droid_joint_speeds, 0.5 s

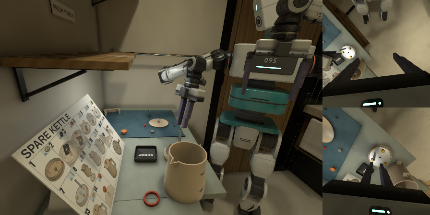R joints 48 58 -42 120 65 -107 78, 432 -317 956, 17 -10 -98, 52 85 0, 25. L joints 110 3 -84 75 -72 102 -106, 439 -37 1138, 0 0 -100, 0 100 0, 128. Torso joints 396. Base. Camera 1043 -163 1261, -86 -36 -35, -40 91 5

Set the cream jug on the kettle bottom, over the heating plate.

[0.89, -0.50, -0.68, -1.14, 0.31, 0.05, 0.21, 0.81, 0.01, 0.00, 0.00, 0.00, 0.00, 0.01, 0.00, 0.00, -0.003, 0.000, 0.000, 0.000]
